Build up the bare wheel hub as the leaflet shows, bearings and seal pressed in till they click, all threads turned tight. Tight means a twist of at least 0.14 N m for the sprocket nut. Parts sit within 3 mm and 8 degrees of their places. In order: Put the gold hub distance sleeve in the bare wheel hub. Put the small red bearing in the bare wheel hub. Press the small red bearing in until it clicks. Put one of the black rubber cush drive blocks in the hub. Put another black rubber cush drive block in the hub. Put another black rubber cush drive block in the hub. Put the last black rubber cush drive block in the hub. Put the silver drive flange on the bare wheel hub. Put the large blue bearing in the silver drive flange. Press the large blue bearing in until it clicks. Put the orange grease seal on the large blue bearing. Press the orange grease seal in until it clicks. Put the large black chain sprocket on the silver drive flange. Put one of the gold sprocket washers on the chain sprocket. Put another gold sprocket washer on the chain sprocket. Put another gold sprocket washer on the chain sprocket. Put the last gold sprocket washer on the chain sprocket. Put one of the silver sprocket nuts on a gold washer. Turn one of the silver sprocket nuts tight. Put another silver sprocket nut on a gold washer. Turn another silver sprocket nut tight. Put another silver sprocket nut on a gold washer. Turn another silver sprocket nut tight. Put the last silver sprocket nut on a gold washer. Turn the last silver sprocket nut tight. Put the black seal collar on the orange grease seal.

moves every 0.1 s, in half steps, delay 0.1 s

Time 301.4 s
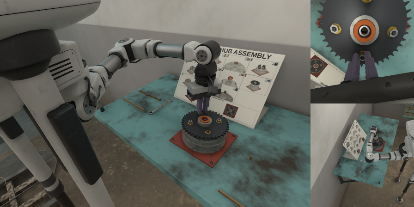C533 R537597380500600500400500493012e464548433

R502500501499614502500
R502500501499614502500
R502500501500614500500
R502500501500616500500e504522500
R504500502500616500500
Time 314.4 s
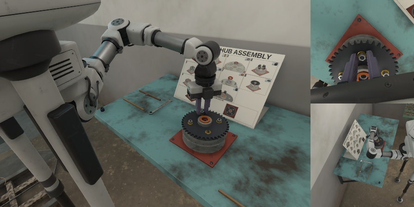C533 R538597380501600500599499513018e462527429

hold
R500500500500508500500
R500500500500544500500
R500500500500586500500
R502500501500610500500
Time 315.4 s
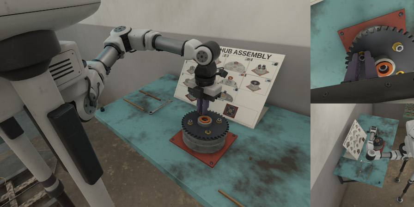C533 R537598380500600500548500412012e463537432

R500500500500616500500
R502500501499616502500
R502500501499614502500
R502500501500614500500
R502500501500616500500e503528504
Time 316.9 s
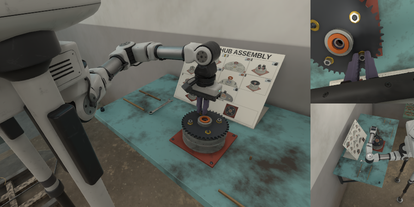C533 R537598380500600500442500581012e465552433

R503500499500616500500
R503500499500614500500
R503500499500608500500
R502500501500570500500
R502500501500530500500
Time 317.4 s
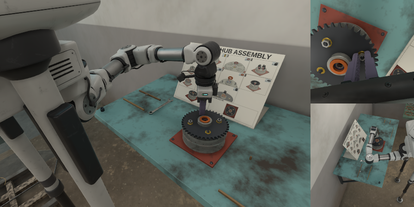C533 R537598380500600500534500594012e465554433

hold
hold
R503500499500498500510
R503500499500498500508
hold
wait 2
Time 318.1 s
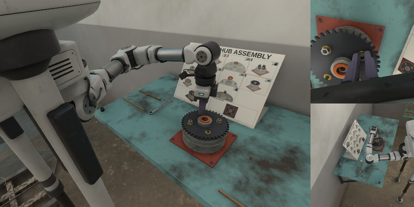C533 R537598380500600500540500592020e466554433

hold
R500500500500492500500
R500500500500456500500
R500500500500414500500e500498500
R499500502500390500500
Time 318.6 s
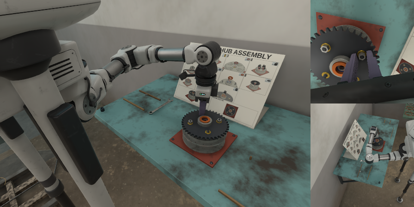C533 R538598380500600500521500598020e466554433

R500500500500384500500
R500500500500384500500
R500500500501386498500
R500500500500386500500
R498500499500384500500
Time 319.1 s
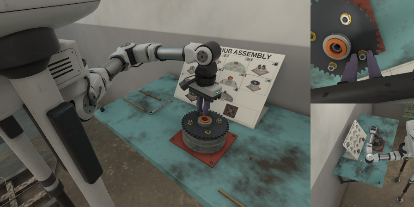C533 R538598380501600500429500570020e465550433

R500500500500384500500
R500500500500386500500
R500500500500386500500e498490499
R500500500501384498500
R500500500501384498500
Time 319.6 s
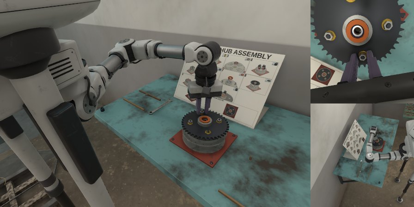C533 R538598380500600500403500478020e464547433

R500498500500386500500
R500500500500386500500
R500500500500384500500
R499500502500384500500
R500500500500384500500e496482498
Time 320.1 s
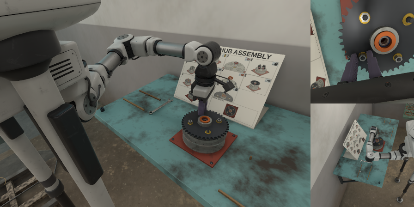C533 R538598380500600500467500406020e464541432

R500500500501386498500
R500500500501386498500
R500500500500386500500
R500500500500384500500
R500500500500384500500
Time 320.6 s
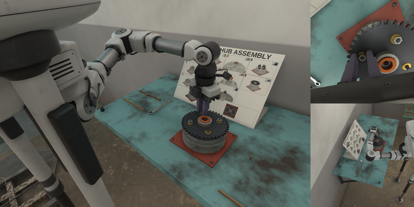C533 R538598380500600500562500422020e463535431

R499500502500384500500e497476494
R499500502500386500500
R500500500500392500500
R500498500500430500500
R500500500500470500500
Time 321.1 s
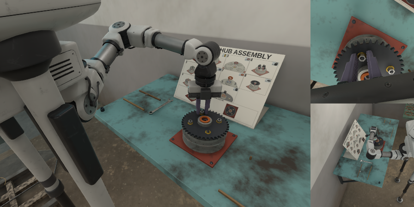C533 R538598380500600500600500507020e462528429

hold
R500500500
hold
hold
R500500500500502500480
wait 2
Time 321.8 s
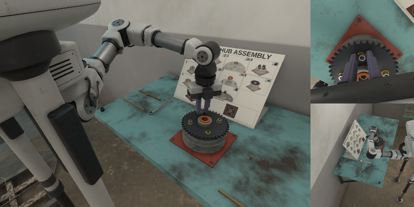C533 R538598380500600500599500512019e462528429

hold
R500500500500506500500
R500500500500542500500
R500500500500582500500
R500500500500606500500
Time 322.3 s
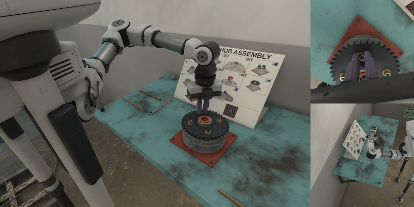C533 R538598380500600500600500493012e462530430

R500500500500610500500e504534509
R500500500500610500500
R500500500500610500500
R500500500500610500500
R500500500500610500500
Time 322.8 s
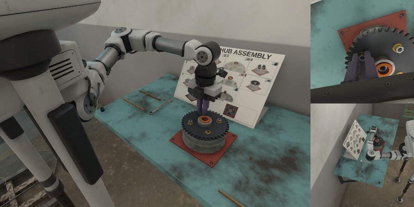C533 R538598380500600500552500414012e463537432

R500500500499610502500
R500500500499612502500
R500500500499612502500e504530505
R500500500500610500500
R500500500500610500500
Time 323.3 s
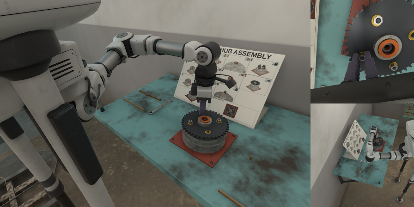C533 R538598380500600500458500409012e464543433

R500500500499610502500
R500500500499610502500
R502500501499610502500
R502500501499612502500
R502500501499612502500
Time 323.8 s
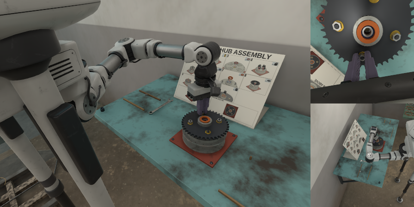C533 R537598380500600500402500482012e464547433

R502500501499610502500e501522503
R502500501500610500500
R502500501500610500500
R502500501500610500500
R502500501499610502500
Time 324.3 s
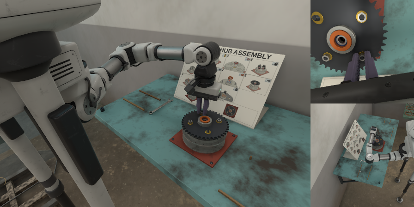C533 R537598380501600500430500571012e465552433

R502500501499612502500
R502500501500612500500
R503500499500604500500
R503500499500570500500
hold
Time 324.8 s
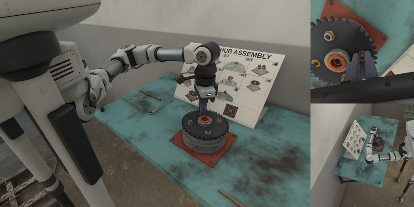C533 R537598380500600500513500599012e465554433

hold
hold
R502500501501504498510
R502500501501504498509
hold
hold
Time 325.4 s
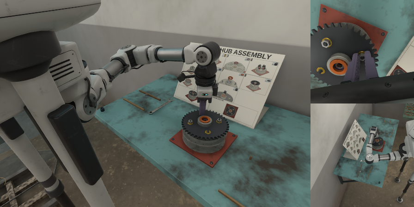C533 R537598380500600500519500598021e465554433

hold
hold
R501492498
R500478500
R500474500e501476498
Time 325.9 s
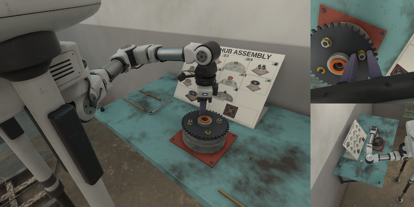C533 R538596380501600500520500598021e466553433

Re498478499
R500496500
hold
hold
R493476510500480500505
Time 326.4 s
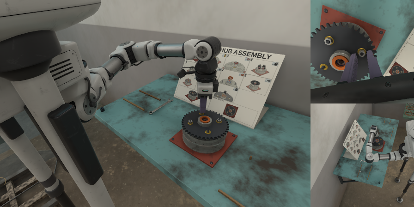C533 R538594380501600500520500598021e465550433

R482456525500458500500e465452506
R461456552500428500500e428434511
R440474574500408500500e401452515
R432494584499396502500e389474516
R434504580499392502500
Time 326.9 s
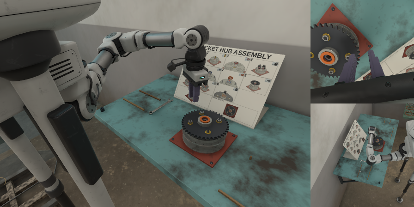C533 R527587394501600500458500591026e447539436

R439512576500392500500
R441514573500392500500
R444516570500392500500
R445516568500390500500
R446516566502390501500
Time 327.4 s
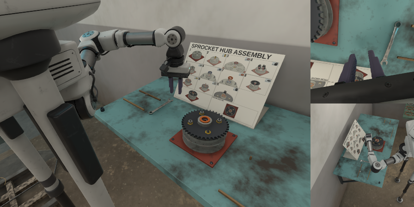C533 R512590413501600500402501518026e424536435

R446514566502392501500
R449514566500392500500e437504487
R448514567500392500500e440508486
R448516567500390500500e443502483
R445516568502390501500
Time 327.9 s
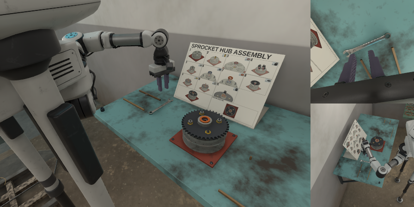C533 R499594430500600500429500430026e408536431

R445516568502392501500
R443518572500392500500
R442522573500392500500
R439528576502392501500
R439542576502394501500
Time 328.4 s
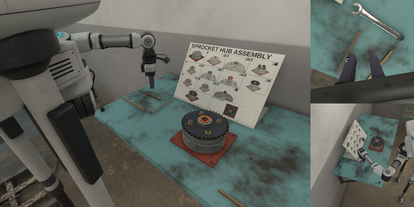C533 R484599448500600500516500401026e397534426

R442556571500400500500
R459562551500420500500
R478556529502446501500
R493536510502472501500
hold
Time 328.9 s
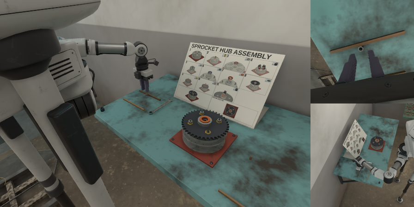C533 R475612459500600500570500429026e393538425

hold
hold
R498518499
R498538499
R498542499
R500530500
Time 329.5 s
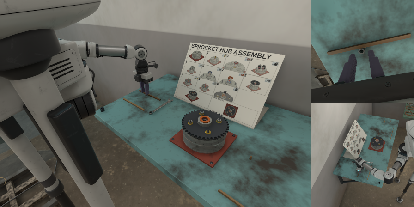C533 R475618459500600500570500429026e393540426

R500514500
hold
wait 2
R500502500500500500474
hold
hold
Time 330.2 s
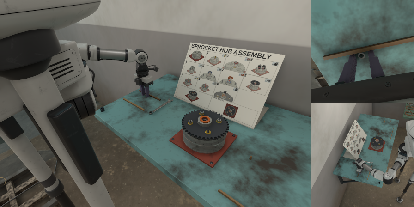C533 R475620459500600500570500429023e393541426

hold
R500498500
R501482498
R504458493500498500500
R517438473500494500500
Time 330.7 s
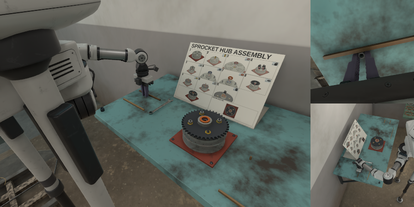C533 R475618459500600500570500429013e393539425

R531430446500492500500
R544438426500490500500
R551450414500490500500
R554464409499488502500
R554472404499488502500
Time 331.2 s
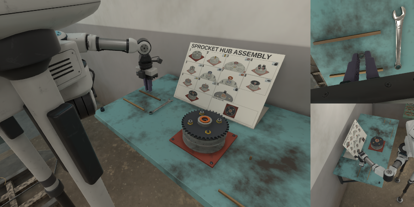C533 R485603443500600501576500435013e398529425

R557476403498486499500e541496517
R557478403498486499500e544514524
R556478405498486499500e556508523
R556478405500486500500e566486517
R557476403500484500500e575502522
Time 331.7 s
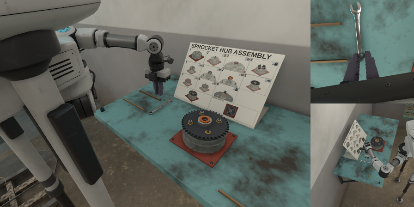C533 R498597418500600500583500444013e411527430

R557478403500484500500e582504521
R556478405500484500500e588490513
R556478405500486500500e595492510
R557478403498486499500e599506510
R557478403498486499500e604498501
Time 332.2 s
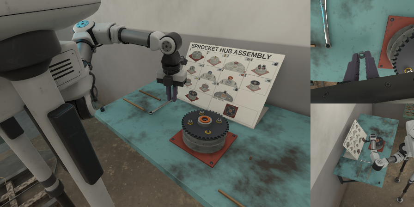C533 R513591393500600500590500456013e434527433

R556478405500486500500e610500493
R557478403500486500500e613506488
R557482403498486499500e612500478
R557490403498488499500e611490467
R556506405501490498500e613516468
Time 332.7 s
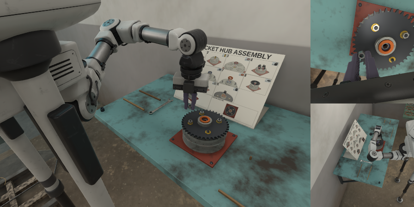C533 R527586369500600500595500467013e463526429

R552522412501490498500e607528466
R535538439e572526475
R518544471498496499500e537520486
R505532491498498499500
hold
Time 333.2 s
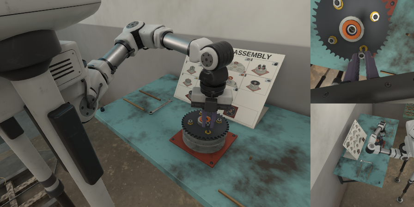C533 R536593353500600500596500473013e479532423

R500502500
hold
hold
R501504498
R502508496
R501510498
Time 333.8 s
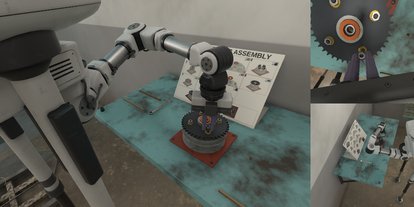C533 R536594353500600499596500474013e479532423

R500510500
R500508500
R500508500
R500506500
R500506500
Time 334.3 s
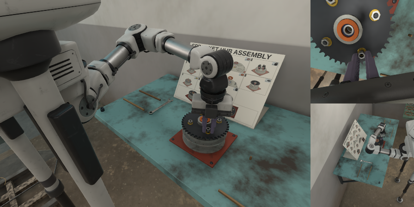C533 R536597353500600499596500474013e480533423

hold
hold
R497502501500544500500
R495502502500588500500
R496502503500612500500
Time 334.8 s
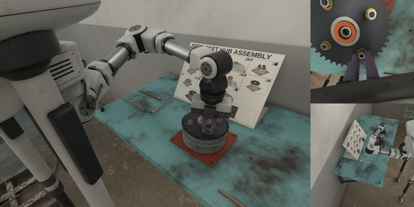C533 R536597353500600500585499448013e480535424

R496500503500614500500
R497500505500614500500e501532507
R497500505500614500500
R499500506500612500500
R502500505502612501500
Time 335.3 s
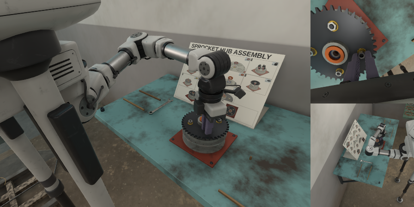C533 R535597354500600500503500400013e480542426

R502500505502612501500e503526504
R503500504500614500500
R504500505500614500500
R505500503500614500500
R505500503502612501500
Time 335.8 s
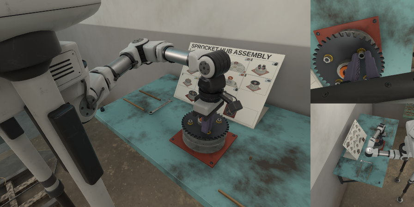C533 R536597355501600500418501443013e480547426

R506500501502612501500e507522499
R506500501499614502500
R507500499499614502500
R505500498500612500500
R506500497500612500500
